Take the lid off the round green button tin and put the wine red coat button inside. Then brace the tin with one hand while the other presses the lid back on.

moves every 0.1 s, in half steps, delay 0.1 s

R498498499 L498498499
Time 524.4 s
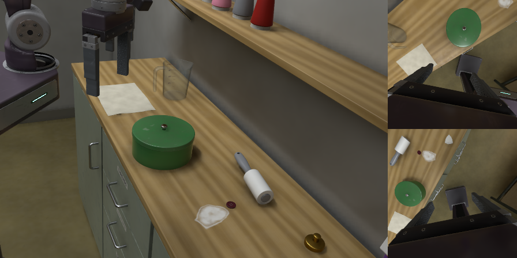C530 R466584436500600500468500405110e403519425 L456597535500600500468500405110e401509509

R498502499 L498502499
R498512499e500512500 L499512497e500512500
R499524497e500526500 L499524497e498526499
R499534497e500538500 L498534499e498538499
R499544497e498540499 L498542499e500542500
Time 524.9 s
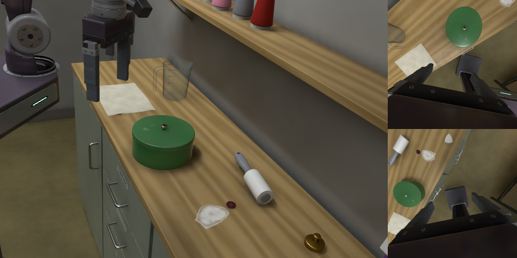C530 R466588436500600500468500405110e404521425 L456601535500600500468500405110e401512509

R498550499e498542499 L498550499e502542501
R496548498e498540499 L499548497e502542501
R496544498e498540499 L499542497e500542500
R498540499e500542500 L496540498e498542499
R498540499e500542500 L496540498e498542499
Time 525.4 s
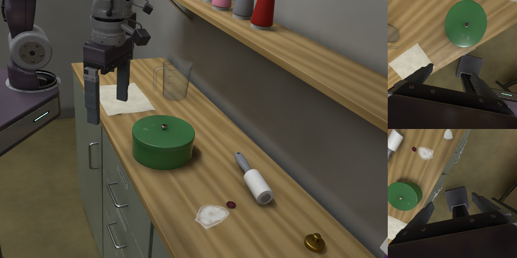C530 R466601436500600500468500405110e403532425 L456614535500600500468500405110e402523509

R498540499e500542500 L498540499e500542500
R499540497e500542500 L498540499e500542500
R499540497e500542500 L498540499e500542500
R498540499e500542500 L499538497e498542499
R498540499e500542500 L499540497e498542499
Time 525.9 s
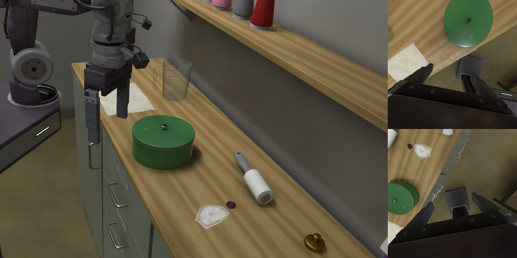C530 R466612436500600500468500405110e403544425 L456625535500600500468500405110e402535509

R498540499e500542500 L498540499e500542500
R498538499e500542500 L498538499e498542499
R498540499e498542499 L498538499e498542499
R497538496e498542499 L498536499e498542499
R497528496e500542500 L498528499e496542498
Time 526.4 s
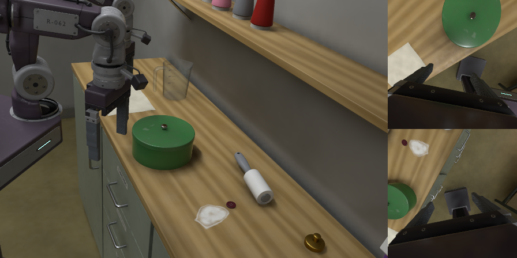C530 R466623436500600500468500405110e403555425 L456636535500600500468500405110e402546509

R498516499e500528500 L499516497e496528498
hold
R498500499
hold
hold
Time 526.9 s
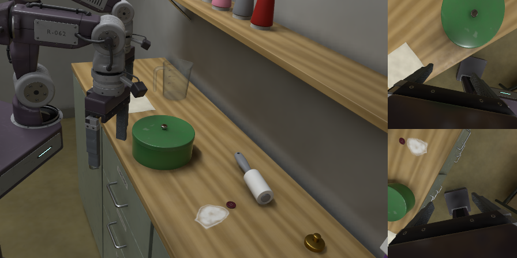C530 R466626436500600500468500405110e403561425 L456639535500600500468500405110e401552509

hold
R505502521501492494460
R515504546502482487460
R522506569504476484460
R526508582504470482480
R528508588504468479500
